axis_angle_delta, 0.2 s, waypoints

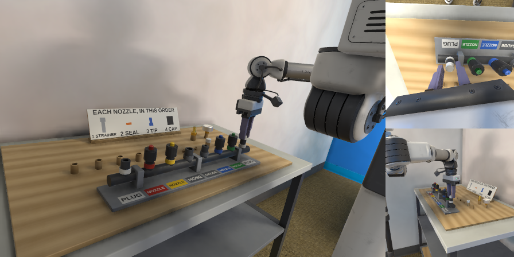R 534 -113 106, 0 0 -100, -32 95 0, 29. Base. Camera 76 496 312, 74 -61 -28, -60 -79 14

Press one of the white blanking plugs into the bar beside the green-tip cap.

position: 0.0 0.0 0.1; rotation: 0.91 0.17 0.38 0.1; gripper: 3.4
base: 0.0 0.0 0.0
